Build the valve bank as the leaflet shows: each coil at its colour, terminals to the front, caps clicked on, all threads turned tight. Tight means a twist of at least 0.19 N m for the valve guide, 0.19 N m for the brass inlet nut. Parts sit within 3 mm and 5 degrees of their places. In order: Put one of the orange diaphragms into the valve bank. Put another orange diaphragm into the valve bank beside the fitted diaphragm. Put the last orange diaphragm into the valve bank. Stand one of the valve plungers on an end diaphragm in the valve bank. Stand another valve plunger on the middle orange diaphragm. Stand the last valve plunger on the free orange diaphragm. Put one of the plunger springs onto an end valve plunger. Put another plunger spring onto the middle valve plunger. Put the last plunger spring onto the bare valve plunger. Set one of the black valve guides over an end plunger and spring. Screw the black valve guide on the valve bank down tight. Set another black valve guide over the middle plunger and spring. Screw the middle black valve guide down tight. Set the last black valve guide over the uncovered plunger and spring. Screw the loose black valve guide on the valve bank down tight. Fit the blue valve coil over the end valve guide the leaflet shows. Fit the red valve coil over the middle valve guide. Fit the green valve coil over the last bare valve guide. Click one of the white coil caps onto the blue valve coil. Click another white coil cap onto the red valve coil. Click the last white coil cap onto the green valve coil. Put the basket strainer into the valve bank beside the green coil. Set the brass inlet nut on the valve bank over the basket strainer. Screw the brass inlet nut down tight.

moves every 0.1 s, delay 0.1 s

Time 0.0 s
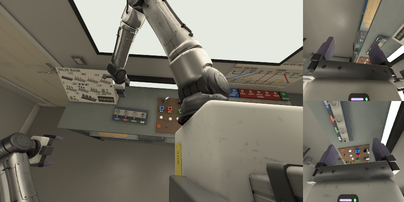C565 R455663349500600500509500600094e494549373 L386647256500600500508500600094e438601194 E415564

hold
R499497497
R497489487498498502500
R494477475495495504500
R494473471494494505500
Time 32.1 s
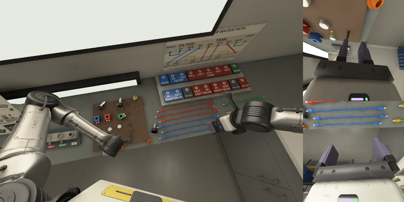C568 R574628271496600507595501532094e619521235 L433672252454588504499504400030e391611289 E512569

L570503499503531508500e611514518
L570504500504531508500e615498512
L571504500505530507500e611487502
L569506500505530506500e608476493
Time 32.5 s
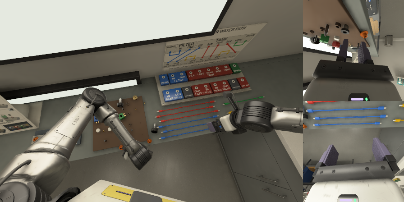C568 R574628271497600507595501532094e619521235 L465674251451581532450504413030e436618296 E512569

L566509500506529505500e597473485
L551512502504520503500e563484483
L533515502502510501500
L516513503500504500500
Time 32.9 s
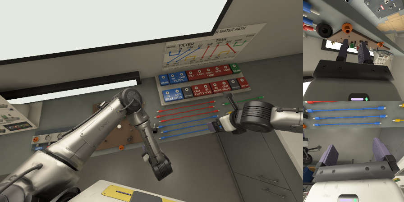C568 R574628271497600507595501532094e619521235 L489677251461574554423505437030e473610291 E512569

L508508502500502500500
L504503501
L501501500
hold
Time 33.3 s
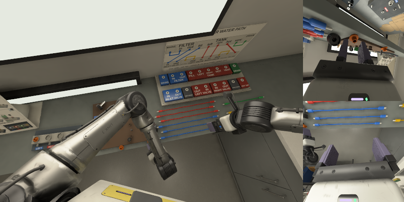C568 R574628271496600507595501532094e619521235 L496681252463573557419505441030e476611288 E512569

hold
L501497498498505498500
L502494497496511497500
L498494497494517496500
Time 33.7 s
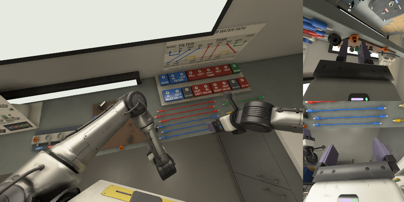C568 R574628271496600507595501532094e619521235 L497681251467575557417505445030e476610289 E512569

L494497499492520495500
L493501501492518496500e488491512
L496504502494513497500e483501509
L498505501496508498500e486504505
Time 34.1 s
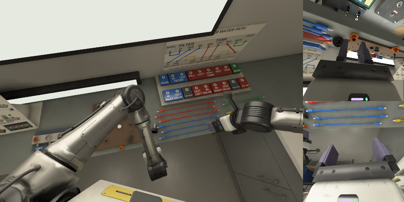C568 R574628271496600507595501532094e619521235 L495680251486582555406506467030e475605293 E512569

L499503500498504499500
L500501500499502500500
L500500500
hold
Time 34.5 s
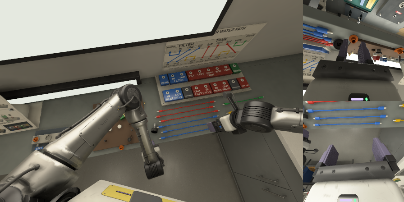C568 R574628271496600507595501532094e619521235 L494681251490584553404506473030e471606294 E512569

hold
L499506504
L499512508499500499500e488507502
L498513509e483511502
L498511506e485511500
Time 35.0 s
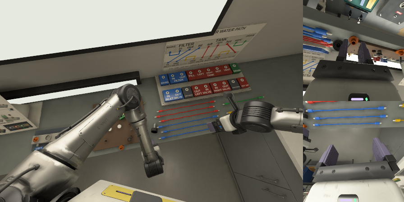C568 R574628271496600507595501532094e619521235 L494682252490584553404506472030e469607295 E512569

L499506503e492506499
Le497502499
L500500501
L500500500500500500497
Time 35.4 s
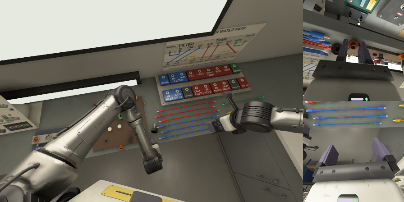C568 R574628271496600507595501532094e619521235 L494686254491585553404507472030e465610295 E512569

hold
L500500500
hold
hold
L500500500500500500497
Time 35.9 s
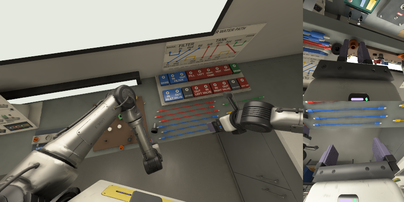C568 R574628271496600507595501532094e619522235 L494686254491585553404507472027e465610295 E512569

hold
L500500500500500500497
hold
L500500500500500500497
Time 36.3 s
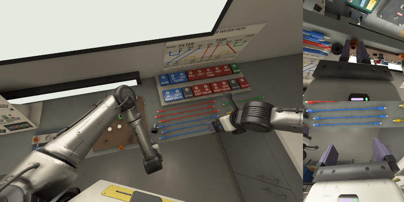C568 R574628271496600507595501532094e619522235 L494686254491585553404507472021e465610295 E512569

hold
L500500500500500500497
hold
L500500500500500500497
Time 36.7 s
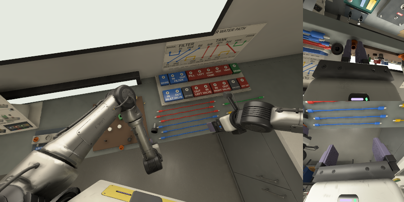C568 R574628271496600507595501532094e619522235 L494686254491585553404507472015e465610295 E512569

hold
L500500500500500500497
hold
L500500500500500500497
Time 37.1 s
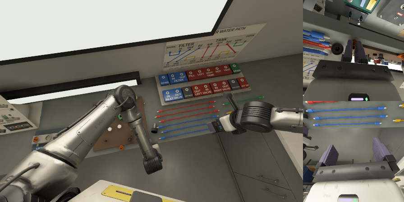C568 R574628271496600507595501532094e619522235 L494686254491585553404507472010e465610295 E512569

hold
hold
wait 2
L500488500
L497475500500498500500
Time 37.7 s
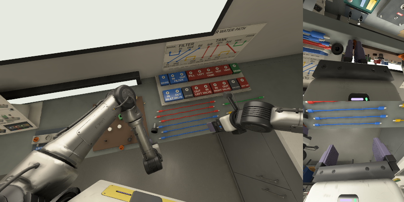C568 R574628271496600507595501532094e619522235 L494686254491585553404507472008e465610295 E512569

L486465501500490500500
L472463502500480500500
L456468502500472501500
L445477501500469501500e456498512
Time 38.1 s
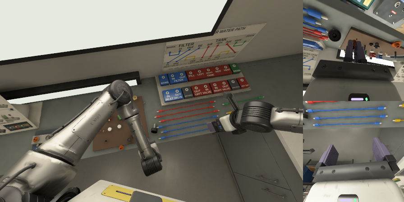C568 R574628271496600507595501532094e619522235 L488674255484585551409507460008e460606299 E512569

L438487501500467501500e452495512
L437493501501466500500e442496509
L437498501501466500500e430499504
L436499500500466501500
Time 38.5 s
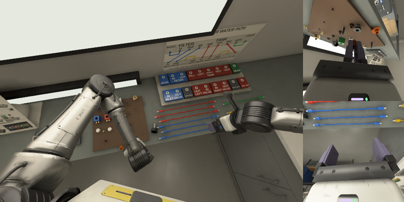C568 R574628271496600507595501532094e619521235 L468667256465585540431506428008e439605304 E512569

L438501500500466501500
L439500500500466500500e410489481
L439500500500467500500
L438500500500467500500
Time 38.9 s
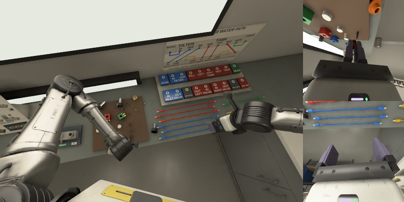C568 R574628271496600507595501532094e619521235 L439667256449585517479507402008e405602301 E512569

L441500500500467498500
L443500500500468495500
L444501500502468492500
L446501501504469490500
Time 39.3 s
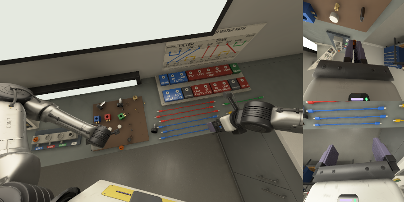C568 R574628271496600507595501532094e619521235 L418667256449586495520506402008e369589284 E512569

L448501502505469489500
L447501502506469490500
L446501502507469491500
L446500503509469492500
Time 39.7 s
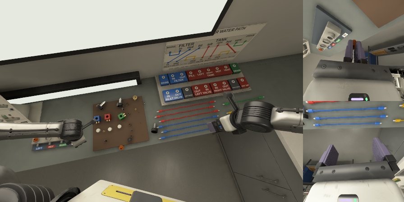C568 R574628271496600507595501532094e619521235 L393667257470593479566504425008e345574250 E512569

L446500504510469493500
L446501504510469493500
L446501505511470494500
L446502505511469496500
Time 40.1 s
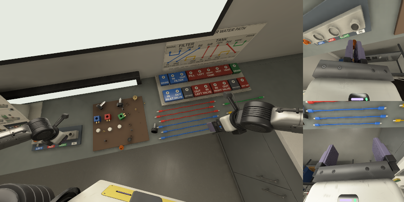C568 R574628271496600507595501532094e619521235 L371668259490598483592502461008e339564223 E512569

L448505505511470498500
L451507505511473499500
L463510504507482499500
L476511502503491500500e500507499
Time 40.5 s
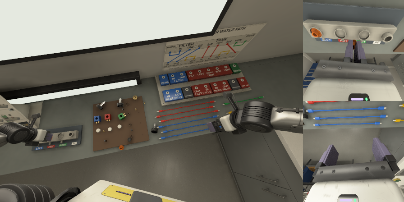C568 R574628271496600507595501532094e619521235 L349670262499600497600501503008e339561211 E512569

L488510502502497500500e499506503
L493506500501498500500
L496503500
L498502501
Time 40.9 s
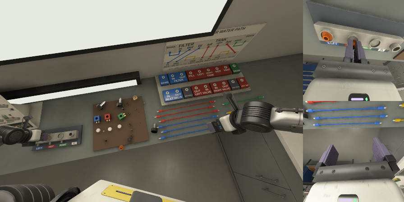C568 R574628271496600507595501532094e619521235 L342674262500600500599500512008e339563212 E512569

hold
hold
L500500500
hold
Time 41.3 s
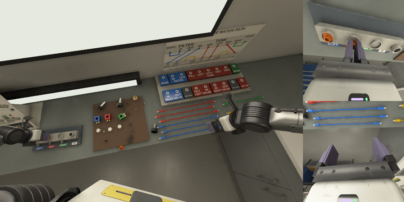C568 R574629271496600507595501532094e619522235 L341674262500600500599500513008e339564212 E512569

hold
L500502500
L500504500
L500505500
L500505501e500500508
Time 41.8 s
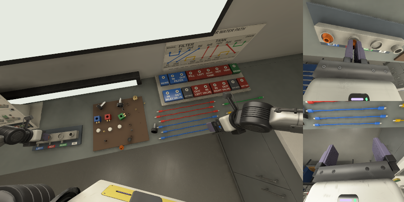C568 R574629271496600507595501532094e619522235 L341676262500600500599500513008e339564213 E512569

L500505501e500498511
L500505500e499497509
L500504499e500498508
L500504500e500498509
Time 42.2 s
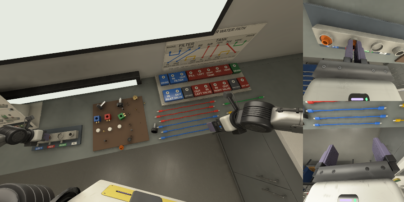C568 R574628271496600507595501532094e619521235 L341677262500600500599500513008e339563216 E512569

Le500499506
hold
hold
hold
L500501500500500500510
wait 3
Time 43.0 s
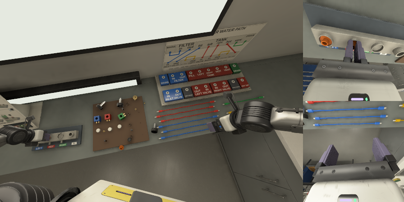C568 R574628271496600507595501532094e619521235 L341678262500600500599500513008e339562219 E512569

hold
hold
hold
hold
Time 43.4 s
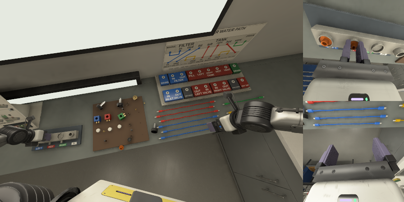C568 R574628271496600507595501532094e619521235 L341678262500600500599500513018e339562219 E512569

L505490500
L513481500
L532481499
L551487499500500500520e500498493
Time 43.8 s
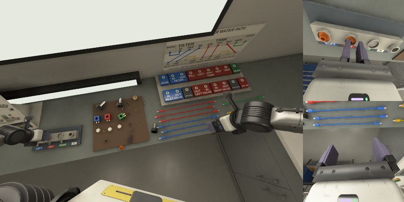C568 R573628271496600507595501532094e619521235 L345673262500600500599500513018e339561216 E512569

L564494499e500507504
L568498499
L569501499e500510535
L569502499500500500500e501513548
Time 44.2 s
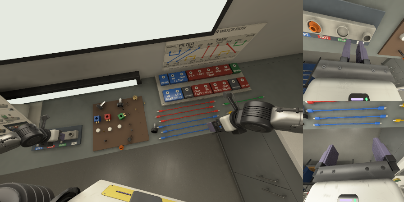C568 R574628271496600507595501532094e619521235 L371670261500600500599500512022e339562217 E512569

L570504499e504519557
L571503499
L570503498
L570503499
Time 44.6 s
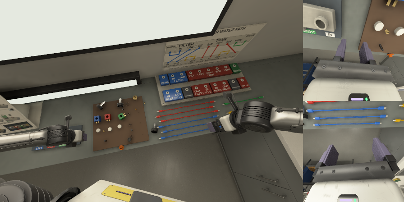C568 R574628271496600507595501532094e619521235 L400672260499600501599500512038e341569239 E512569

L569503499
L570503499
L569503498
L570503498
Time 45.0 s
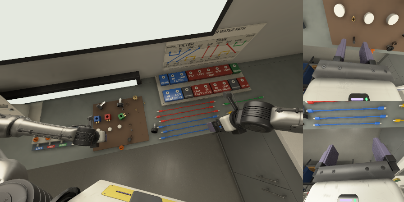C568 R574628271496600507595501532094e619521235 L425673260499600500599501512038e354586266 E512569

L568505499e563543548
L564507499e564538540
L549508499e551528526
L533509499
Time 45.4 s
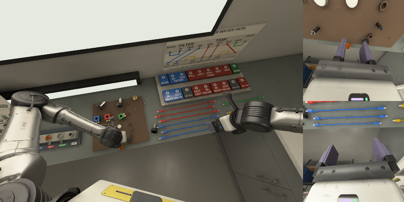C568 R574628271497600507595501532094e619521235 L452675259499600500599500512038e379604286 E512569

L517508499
L509505500
L504502500
hold
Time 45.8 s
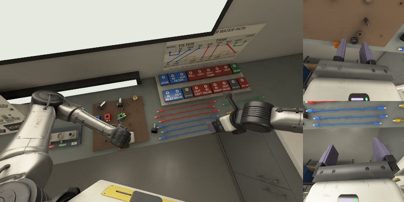C568 R574628271496600507595501532094e619521235 L463678258500600500599500512038e390610289 E512569

hold
hold
L500507500
L500514500
L500516500
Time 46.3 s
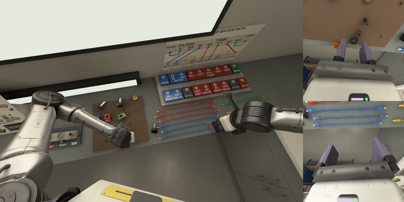C568 R574628271496600507595501532094e619521235 L463678258500600500599500512038e390611289 E512569

L500513500
L500507500
hold
hold
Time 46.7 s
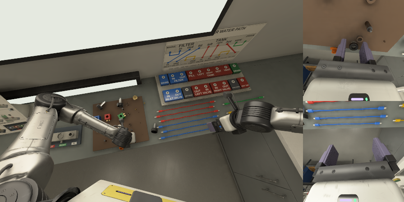C568 R574628271496600507595501532094e619521235 L463684258500600500599500512038e391613288 E512569

L500500500500500500497
hold
hold
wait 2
L500500500500500500497
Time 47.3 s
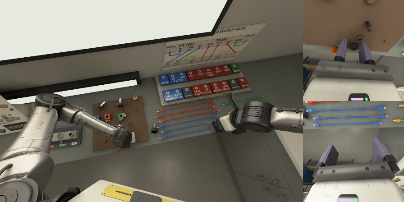C568 R574628271496600507595501532094e619521235 L463684258500600500599500512035e391613288 E512569

hold
L500500500500500500497
hold
L500500500500500500497
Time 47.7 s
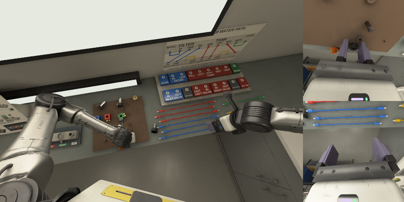C568 R574628271496600507595501532094e619521235 L463684258500600500599500512029e391613288 E512569

hold
L500500500500500500497
hold
L500500500500500500497
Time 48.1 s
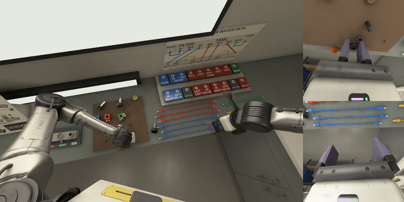C568 R574628271496600507595501532094e619521235 L463684258500600500599500512023e391613288 E512569

hold
hold
hold
hold
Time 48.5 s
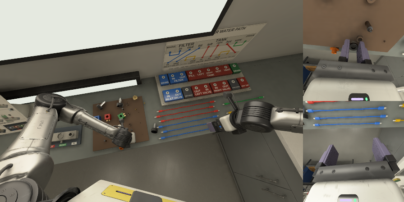C568 R574628271496600507595501532094e619521235 L463684258500600500599500512023e391613288 E512569

hold
hold
hold
L500498500
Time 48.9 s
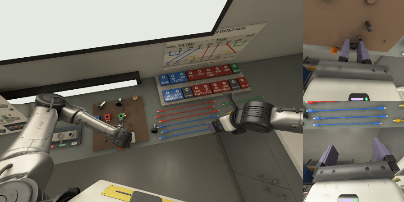C568 R574628271496600507595501532094e619521235 L463684258500600500599500512023e391613288 E512569

L499492501
L496485501e495490504
L483484503e483483500
L470488505e470479492
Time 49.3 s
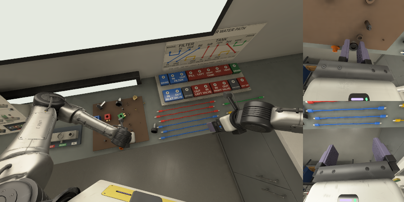C568 R574628271496600507595501532094e619521235 L462681259500600500599500512023e390612288 E512569

L460494507e459476484
L460499507e460476481
L471504505e473484485
L484508503
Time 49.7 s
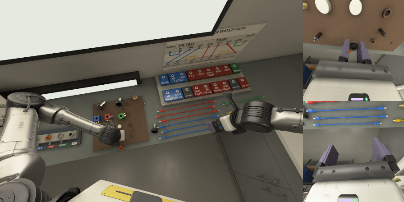C568 R574628271496600507595501532094e619521235 L448678261500600500599500512023e375602283 E512569

L493509501
L496506500
L498503500
hold
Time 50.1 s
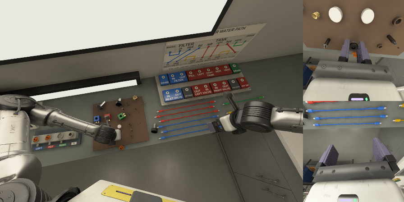C568 R574628271496600507595501532094e619521235 L443681262500600500599500512023e371601281 E512569

hold
hold
L500501500
L500503500
L500505500
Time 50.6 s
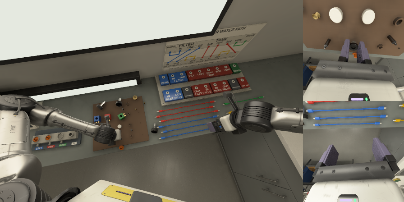C568 R574628271496600507595501532094e619521235 L443681262500600500599500512023e371601281 E512569

L500506500
L500506500
L500505500
L500503500
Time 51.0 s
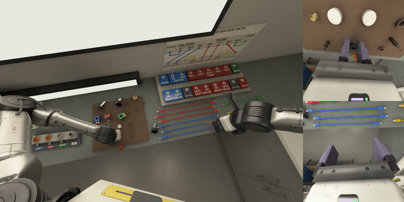C568 R574628271496600507595501532094e619521235 L443684262500600500599500512023e372602280 E512569

hold
L500501500
hold
hold
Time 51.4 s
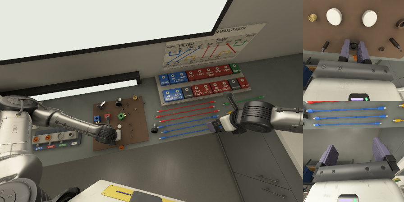C568 R574628271496600507595501532094e619521235 L443684262500600500599500512023e372602280 E512569

L500501500500500500510
hold
hold
hold
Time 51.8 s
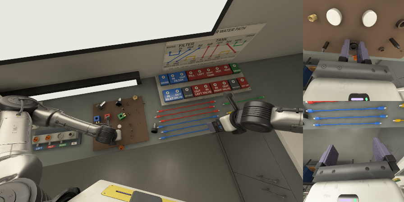C568 R574628271496600507595501532094e619521235 L443684262500600500599500512023e372602280 E512569

hold
hold
hold
hold
